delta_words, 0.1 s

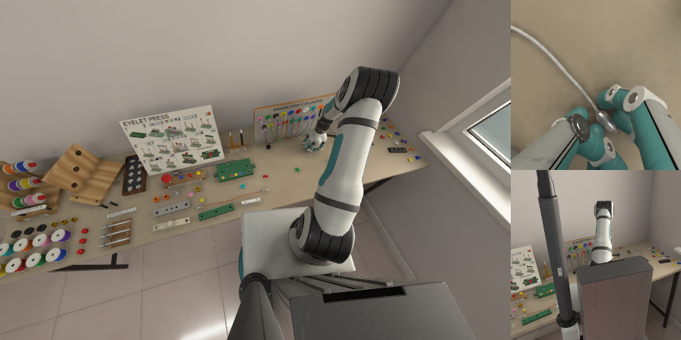R 333 820 604, -2 100 -1, -89 -2 -46, 38, tips 0 28 100, 15 -5 146, 15 21 147, -15 21 147, -15 -5 147. Base. Camera 837, 0 88 48, 100 0 0

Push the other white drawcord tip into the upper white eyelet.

R right 0 close 13t500500501i500500501m494492500r506492500l500500500 B500500500
